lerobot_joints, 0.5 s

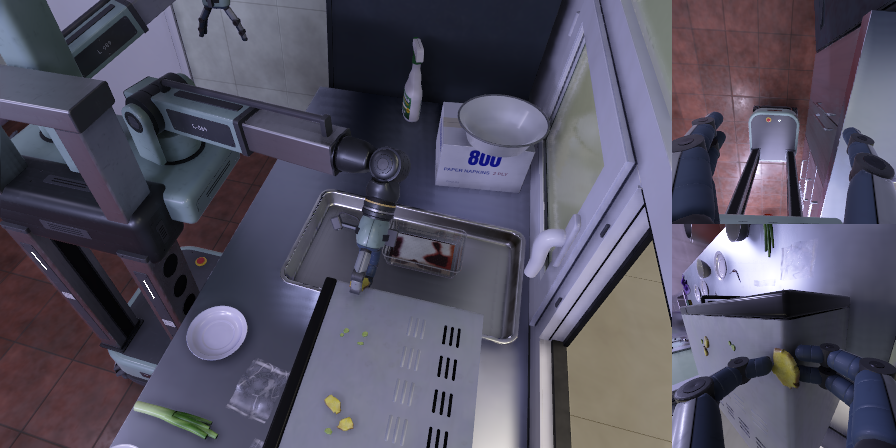R joints 105 97 196 -39 -89 -106, -267 -745 1052, -64 7 -77, 77 0 -64, 22, tips 0 -20 129, 12 19 130, -12 19 130. L joints -26 107 166 0 -108 116, 552 -75 1100, 0 0 -100, 0 -100 0, 126, tips 0 75 145, 12 -74 147, -12 -74 147. Torso joints 658. Camera -733 -853 1776, 64 20 -74, 28 -96 -2
{"right_j1.pos": 105.3, "right_j2.pos": 96.8, "right_j3.pos": 196.2, "right_j4.pos": -39.3, "right_j5.pos": -89.3, "right_j6.pos": -106.1, "right_grip.pos": 17, "right_thumb_x.pos": 0.0, "right_thumb_y.pos": -20.1, "right_thumb_z.pos": 128.9, "right_index_x.pos": 11.5, "right_index_y.pos": 18.8, "right_index_z.pos": 130.1, "right_middle_x.pos": -11.5, "right_middle_y.pos": 18.7, "right_middle_z.pos": 129.8, "left_j1.pos": -25.9, "left_j2.pos": 107.5, "left_j3.pos": 166.0, "left_j4.pos": 0.0, "left_j5.pos": -107.5, "left_j6.pos": 115.8, "left_grip.pos": 100, "left_thumb_x.pos": 0.0, "left_thumb_y.pos": 75.2, "left_thumb_z.pos": 145.4, "left_index_x.pos": 11.5, "left_index_y.pos": -74.1, "left_index_z.pos": 146.5, "left_middle_x.pos": -11.5, "left_middle_y.pos": -74.1, "left_middle_z.pos": 146.5, "t1.pos": 658.1}

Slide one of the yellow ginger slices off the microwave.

{"right_j1.pos": 105.0, "right_j2.pos": 97.0, "right_j3.pos": 195.7, "right_j4.pos": -39.3, "right_j5.pos": -89.6, "right_j6.pos": -106.1, "right_grip.pos": 14, "right_thumb_x.pos": 0.0, "right_thumb_y.pos": -18.6, "right_thumb_z.pos": 129.6, "right_index_x.pos": 11.5, "right_index_y.pos": 14.4, "right_index_z.pos": 130.6, "right_middle_x.pos": -11.5, "right_middle_y.pos": 16.0, "right_middle_z.pos": 130.9, "left_j1.pos": -25.9, "left_j2.pos": 107.5, "left_j3.pos": 165.8, "left_j4.pos": 0.0, "left_j5.pos": -107.5, "left_j6.pos": 115.8, "left_grip.pos": 100, "left_thumb_x.pos": 0.0, "left_thumb_y.pos": 75.2, "left_thumb_z.pos": 145.4, "left_index_x.pos": 11.5, "left_index_y.pos": -74.1, "left_index_z.pos": 146.5, "left_middle_x.pos": -11.5, "left_middle_y.pos": -74.1, "left_middle_z.pos": 146.5, "t1.pos": 658.1}
